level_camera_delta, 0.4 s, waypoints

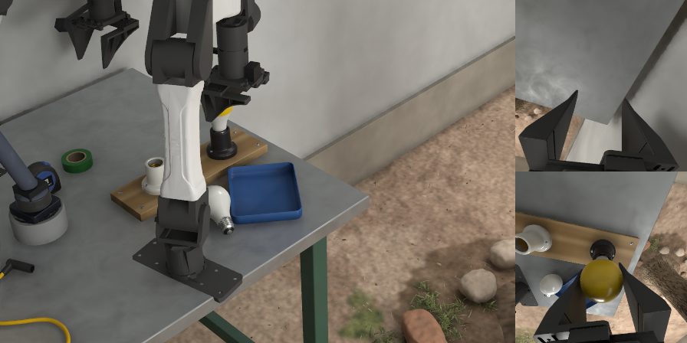R -132 855 1450, -3 100 -2, 42 3 91, 58. L -414 853 1692, -5 100 -4, -81 -2 59, 75. Camera 1771, -3 57 82, 100 6 0

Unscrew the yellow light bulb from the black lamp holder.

R500500497502403501498 L500500500
